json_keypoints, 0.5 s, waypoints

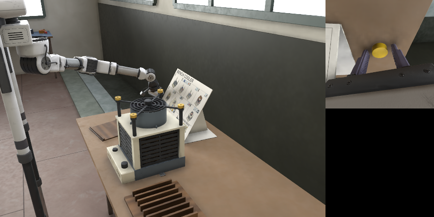R 921 171 17, 30 7 -95, -21 98 1, 52. Base. Camera 214 -1379 725, 39 83 -40, 90 -43 -2
{"arm": {"points": [884.9, 162.8, 131.4, 928.8, 135.9, 17.1, 913.8, 206.7, 17.6]}, "base": [0.0, 0.0, 0.000]}

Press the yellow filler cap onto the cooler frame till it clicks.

{"arm": {"points": [884.9, 162.8, 131.7, 925.9, 149.6, 17.5, 916.7, 193.0, 17.8]}, "base": [0.0, -0.1, 0.000]}
